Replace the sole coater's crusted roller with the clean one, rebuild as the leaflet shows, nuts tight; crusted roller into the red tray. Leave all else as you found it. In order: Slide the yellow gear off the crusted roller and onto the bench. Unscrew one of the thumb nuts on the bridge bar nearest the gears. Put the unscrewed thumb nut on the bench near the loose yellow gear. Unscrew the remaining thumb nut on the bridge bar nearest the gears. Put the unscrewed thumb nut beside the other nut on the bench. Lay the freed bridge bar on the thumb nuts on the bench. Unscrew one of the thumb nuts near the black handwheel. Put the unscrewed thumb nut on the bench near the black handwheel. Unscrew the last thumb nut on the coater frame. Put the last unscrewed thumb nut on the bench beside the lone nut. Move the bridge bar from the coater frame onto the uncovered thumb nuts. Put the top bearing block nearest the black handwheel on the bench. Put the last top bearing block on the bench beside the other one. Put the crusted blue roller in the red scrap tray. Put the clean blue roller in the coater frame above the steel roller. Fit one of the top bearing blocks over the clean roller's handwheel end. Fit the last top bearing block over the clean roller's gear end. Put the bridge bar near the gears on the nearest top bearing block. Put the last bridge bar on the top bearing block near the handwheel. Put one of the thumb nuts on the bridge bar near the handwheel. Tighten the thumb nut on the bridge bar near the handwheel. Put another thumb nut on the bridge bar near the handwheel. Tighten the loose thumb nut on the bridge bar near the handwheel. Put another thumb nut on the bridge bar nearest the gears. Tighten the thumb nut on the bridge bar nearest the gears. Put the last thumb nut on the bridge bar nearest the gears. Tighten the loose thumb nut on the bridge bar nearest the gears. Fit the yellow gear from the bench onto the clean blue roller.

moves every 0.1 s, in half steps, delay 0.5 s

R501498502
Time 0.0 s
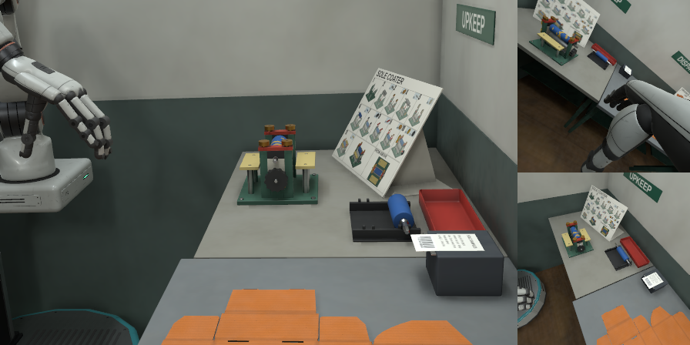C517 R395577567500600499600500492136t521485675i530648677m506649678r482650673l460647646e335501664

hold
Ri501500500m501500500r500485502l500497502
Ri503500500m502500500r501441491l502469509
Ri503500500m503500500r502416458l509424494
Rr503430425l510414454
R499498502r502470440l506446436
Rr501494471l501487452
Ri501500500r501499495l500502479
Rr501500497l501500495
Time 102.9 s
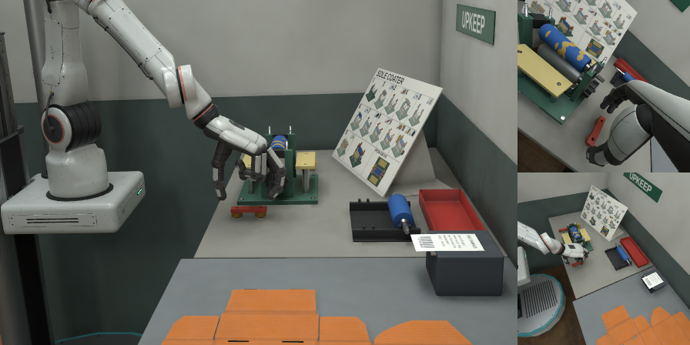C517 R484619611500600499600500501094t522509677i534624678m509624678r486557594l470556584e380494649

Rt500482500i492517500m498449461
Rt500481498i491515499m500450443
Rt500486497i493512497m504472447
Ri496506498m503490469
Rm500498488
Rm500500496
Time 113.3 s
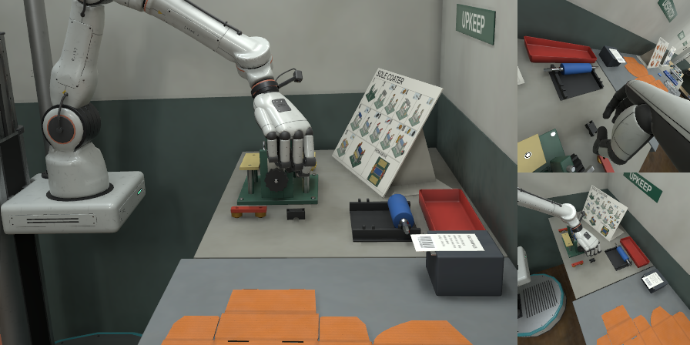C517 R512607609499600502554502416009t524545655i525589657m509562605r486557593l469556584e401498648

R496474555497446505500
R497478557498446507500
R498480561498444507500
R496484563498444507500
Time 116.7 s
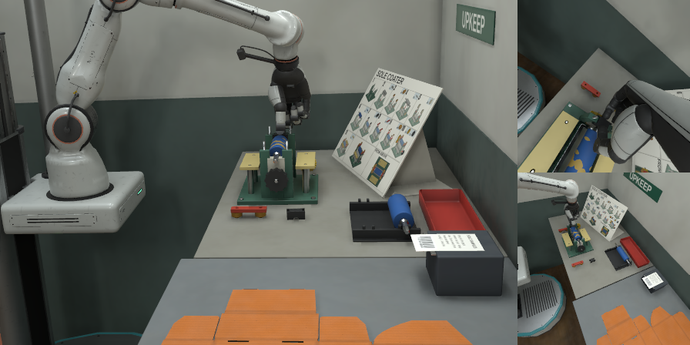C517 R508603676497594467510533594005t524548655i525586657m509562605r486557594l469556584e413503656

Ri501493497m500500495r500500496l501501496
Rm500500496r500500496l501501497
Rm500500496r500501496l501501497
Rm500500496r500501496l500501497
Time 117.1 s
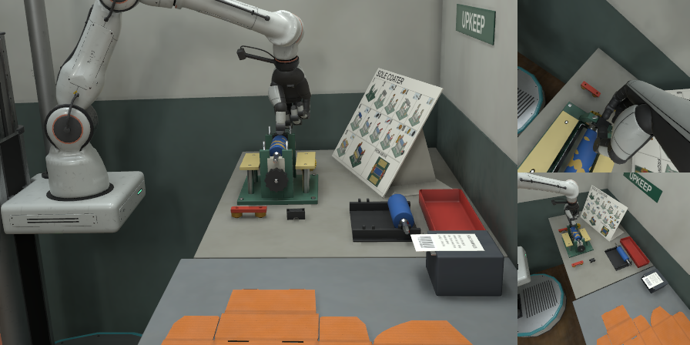C517 R508603676497594467510533594005t524547655i526585657m509562604r486557592l470556583e413503656

R498494499502500499500t501507497m500500496r500501496l500501497
R498490499504500499500m500500496r500501496l500501497
R498488499510500499500m500500496r500501497l500501497
R497488497516500498500
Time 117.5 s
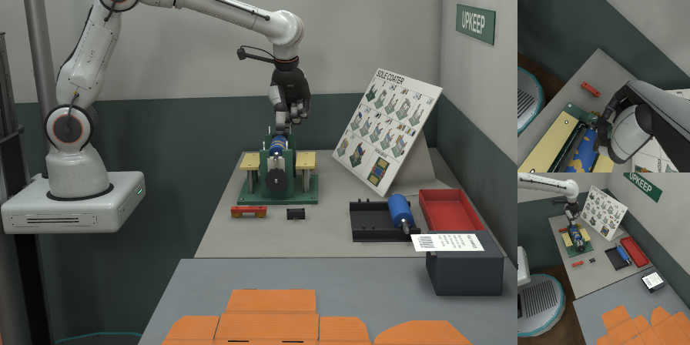C517 R508603676497594467510533594005t524547655i526585657m509562597r486557587l470558578e413503656

R497488497518500497500m500502498r499502498l500500498
R497488497518500497500
R497488497518500499500
R497484497516502500500
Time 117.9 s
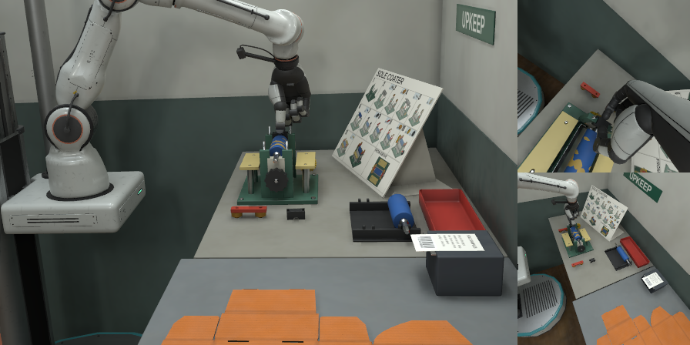C517 R508602676498595469510531595005t525547655i526585657m509562592r486558582l469559574e413503656

R500470492
R502454483502500499500
R509432462
R514422438
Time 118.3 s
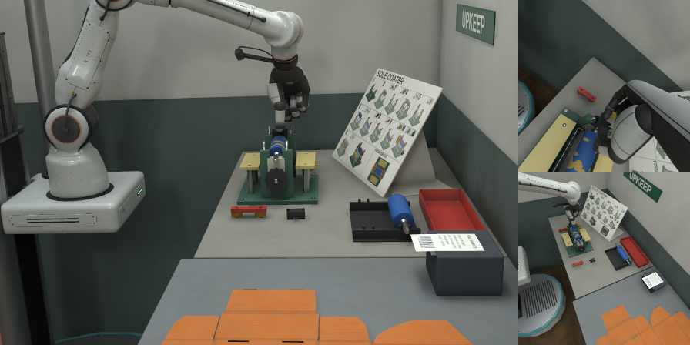C517 R508600676499598482510518598006t525547655i526584657m509564590r486560580l469559572e411502653

R520432412
R525456394
R527492387
R529522384
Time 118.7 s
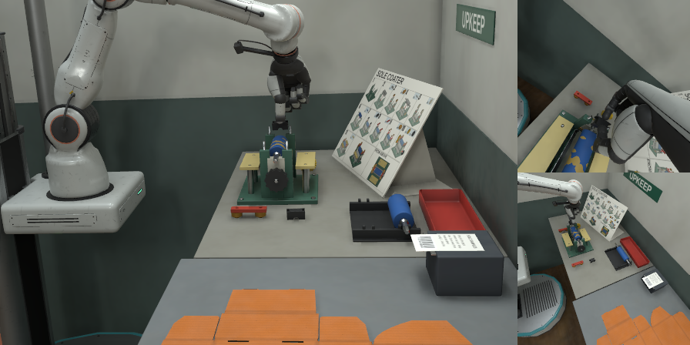C517 R509592674500599487511512599006t525547655i526584657m509564590r486560580l469559572e410501652

R527548387499502502500
R525564394
R523576403
R523584407
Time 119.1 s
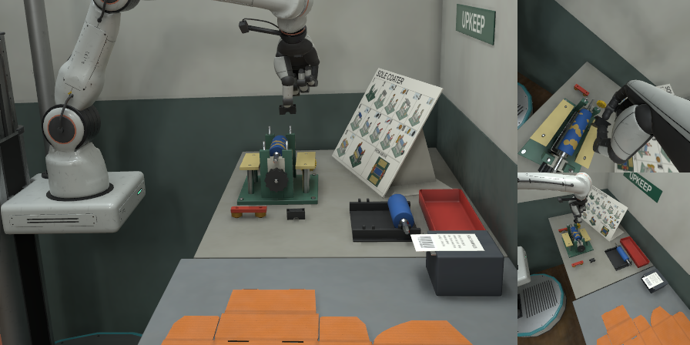C517 R514580655501599488511512599006t525547655i526584657m509564590r486560580l469559572e413503647

R520590412
R519592418
R518598423
R518600427i500495498m500500499r500501499
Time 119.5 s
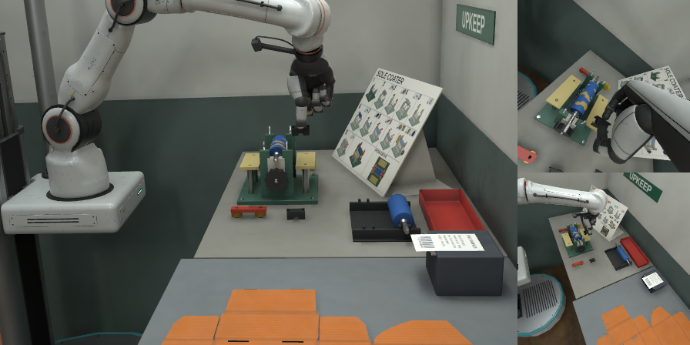C517 R520591631499599489511511599005t525547655i526584657m509564590r486560580l469559572e423510638

R513590441
R509574456t500505498i500496499
R506550476t500502499i500499499m500500501
R502528493t500499500i501500500m500500501r500499500
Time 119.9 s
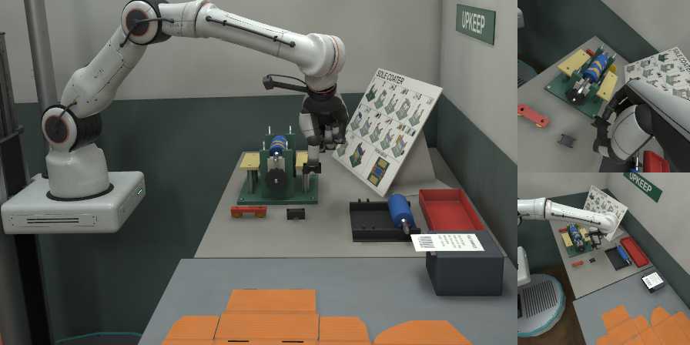C517 R525610613498599488512512599005t525547655i526584657m509564590r486560580l469559572e433520628

R500512500t500498500i500501500
Rt500497500i500502500
Rt500496500i499505500m500499502r500500502l500499501
Rt500498500m500499503r500499502l500499502
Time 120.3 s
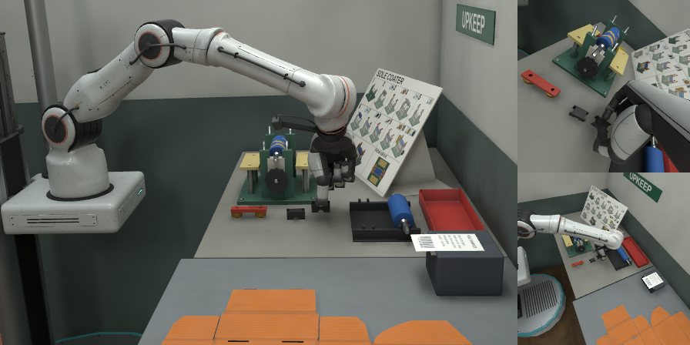C517 R528628601498599488512512599005t524547655i525584657m509564589r486561579l469559572e440533620

Rm500499508r500496504l501496504
R498494501m500499510r500498507l501498507
R498480501m500499510l501499505
R498468501m500500507r500500504l501500503
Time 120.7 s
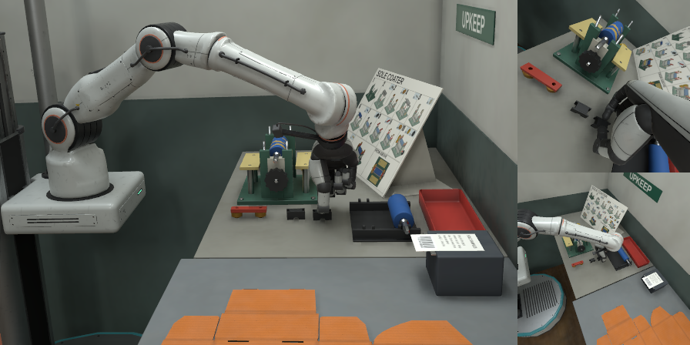C517 R528631600499599488512513599009t524545655i525586657m509564590r486560580l469559572e441534619

R498462501m500500503r500500503l501500502
R498466501m500500502r500500503l501500502
R499480502r500500503l500500502
R498492501r500500503l500500503
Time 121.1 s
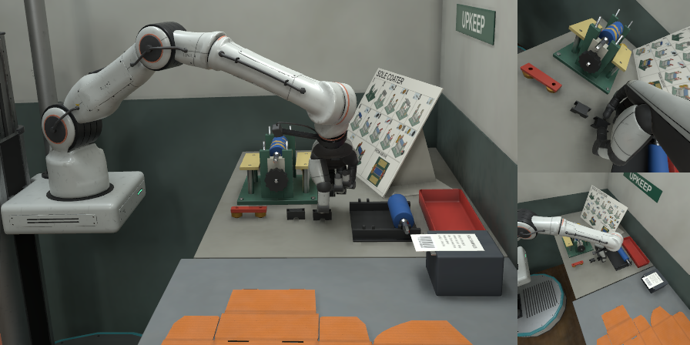C517 R528630600499599487511513599011t524543655i525590657m509562599r486557586l469556578e441534619

Rr500500503
Rl501500502
hold
Rt500495506i499508509m499500508
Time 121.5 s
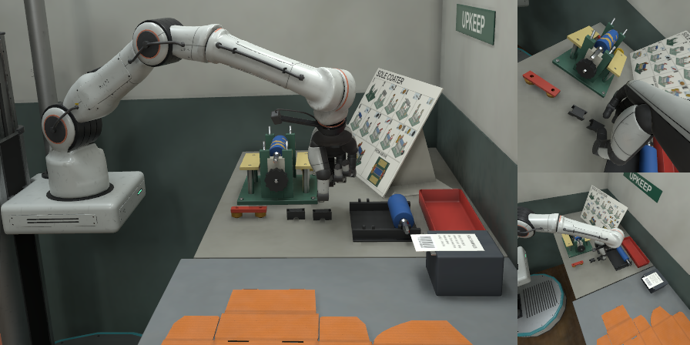C517 R528623601499599487512513599011t524543655i525590657m509562604r486557590l470556581e440532620

Rt500478518i498525519m498509535l500500501
Rt500463522i502544520m497544564
Rt500451513i509546509m497578560
Rt498463502i508530500m501576533
Rt497479497i507512498m504541506
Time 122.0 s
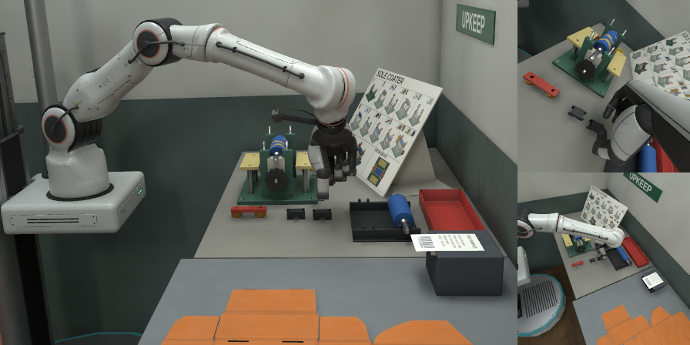C517 R528623601499599487512513599011t524543655i525590657m509561605r486557593l470556584e440532620

Ri503504499m503516500
hold
hold
R499484502501508498500t500504501i500492501m500494500
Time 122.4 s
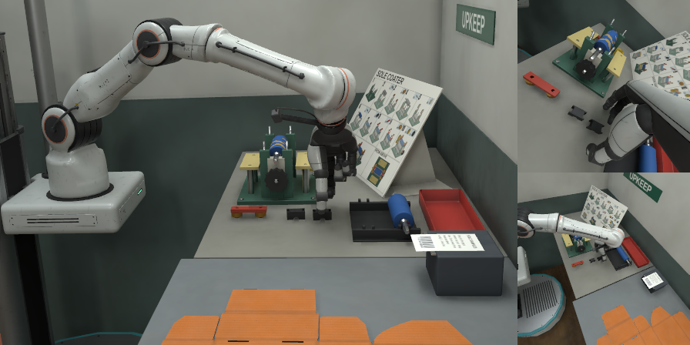C517 R528623601499599487511513599093t524505678i527635679m505603671r486557594l470556585e440532620

R495466505501518498500t500509502i500487501m500488500
R490438517501534496500t500513501i500486501m500488500
R484420531502548493500t500513500i500488500m500488500
R478414547504554493500t500510500i500488500m500488500
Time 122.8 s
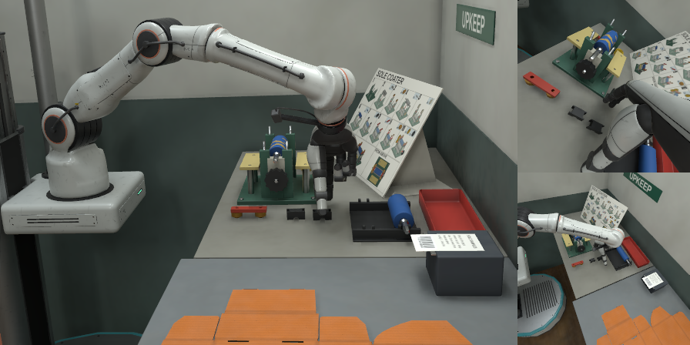C517 R528623601499599487511513599136t521484675i533648677m509648678r486557594l470556585e440532620

R472420559504556493500t500511500i500489500m500488500
R469430569504556493500t500513500i500488500m500488500
R465436578504556493500t500511500i500488500m500488500
R464444580505556495500t500510500i500488500m500488500
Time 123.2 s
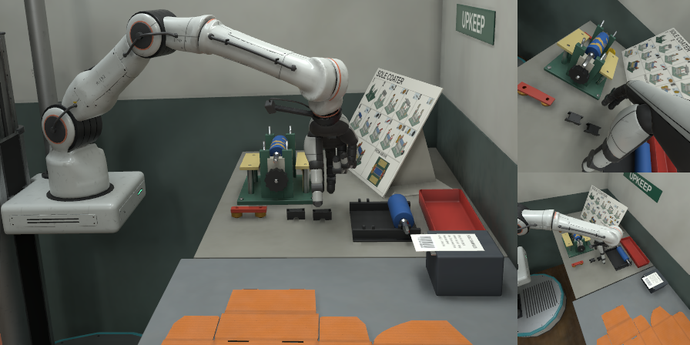C517 R527616602499599488526512596122t521493677i533635678m509638678r486557594l470556585e435525622

R464454582505554497500t500510500i500489500m500488500
R464462580503550497500t500510500i500495500m500495500
R466472575503546497500t500510500i500496500m500495500
R470482564503540497500t500500499m500498500
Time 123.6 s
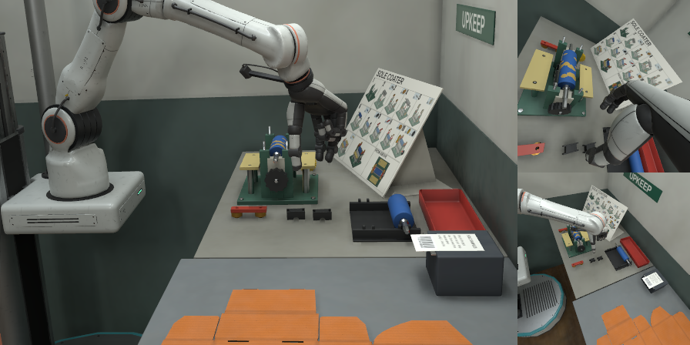C517 R522599615499600492564507576092t521508677i533620678m509623678r486557594l470556585e415506634

R474490557503534497500t500499500i500499500m500499500
R475494554502532499500t500502500m500498500
R477504552502532499500i500498500l500500499
R481518545502532499500t500501500i501500500m500499500l501500500
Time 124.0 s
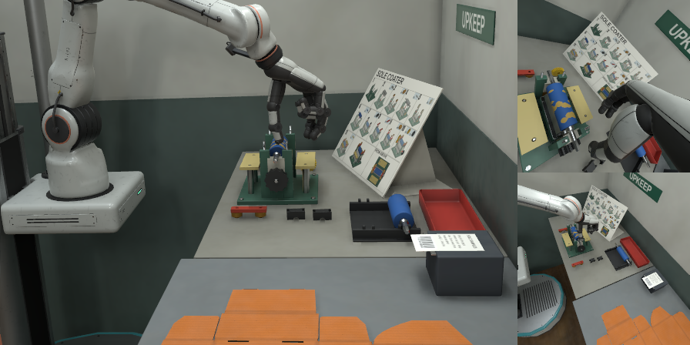C517 R515589632499600495590503544065t521521677i533607678m509609678r486557594l470556585e393496647

R484526540502530499500t500501500i500499500m500499500
R486526533502526499500t500501500i500501500
R491528519502520499500t500502500
R496526507502510499500
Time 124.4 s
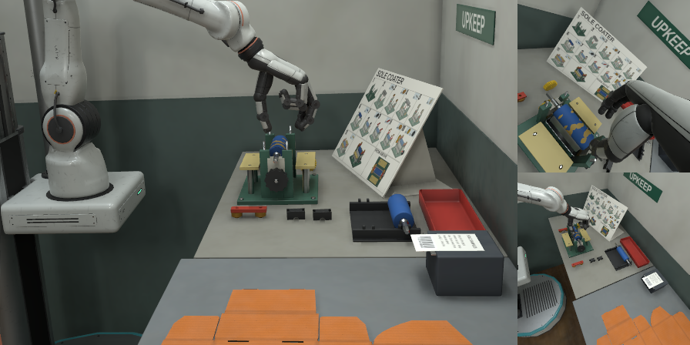C517 R509586646500600497599500517061t521524677i533605678m509607678r486557594l470556585e379494652

R498516501502504499500m500501500
hold
hold
R502506499
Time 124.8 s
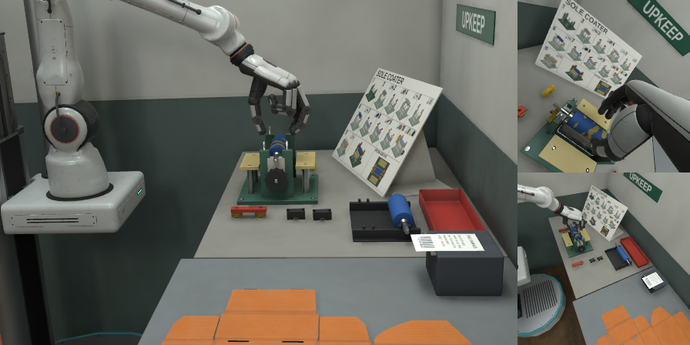C517 R505591655500600499600500494057t522526677i534604678m509605678r486557594l470556585e374494653

R502516499
R502524499501500502500
R500524500
R500522500
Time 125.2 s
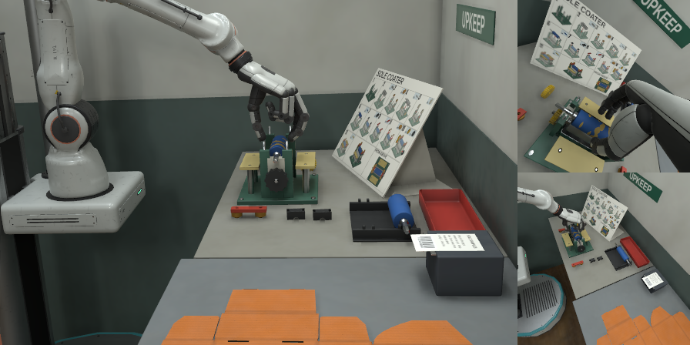C517 R505595655501600500599499489056t522528677i534605678m509605678r486557594l470556585e374494653

R498516499
R498510499
hold
hold
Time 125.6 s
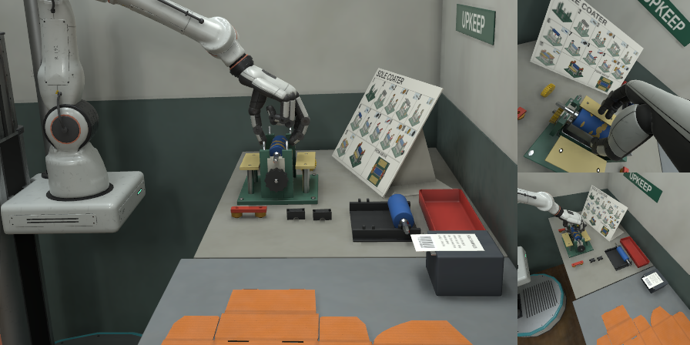C517 R505598656500600500599500489056t522528677i534605678m509606678r486557594l470556585e377494653

Rt500503500i500497500m500497500
Rt500508500i500491500m500492500
Rt500512500i500488500m500488500
Rt500501500i500499500m500499500
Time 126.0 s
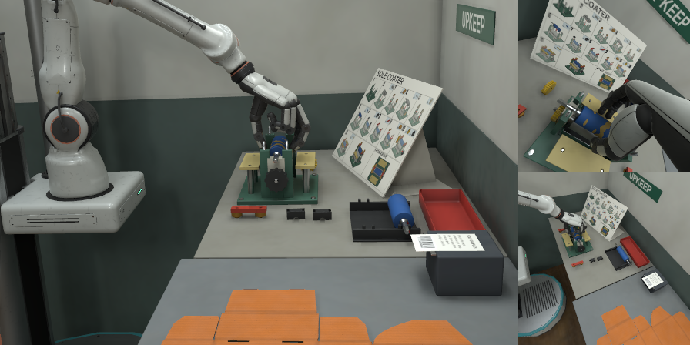C517 R505602656500600500599500489056t522528677i534605678m509606678r486557594l470556585e378494653

Rt500507499i499497499m500497499r500500498l500500498
Rt502521494i499491497m500492496r500500496l500500496
Rt503536489i498481495m500482494r500500496
Rt503535489i498481495r500500496l501501496
